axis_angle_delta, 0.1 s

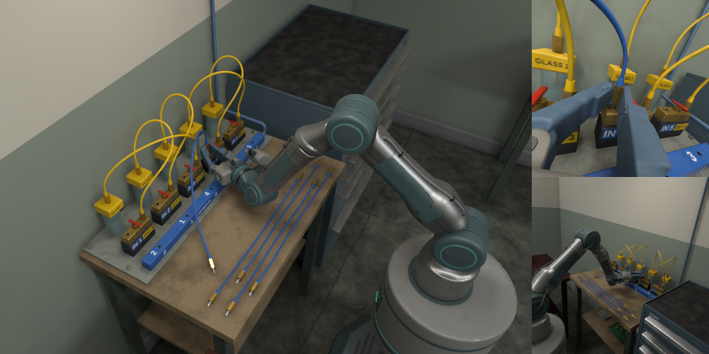R 792 -52 103, 92 -38 1, -38 -92 -1, 12. Base. Camera 175 866 1051, 30 -65 -70, -90 -44 3

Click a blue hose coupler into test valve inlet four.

position: -0.1 0.0 0.2; gripper: 0.6
base: 0.0 0.0 0.0
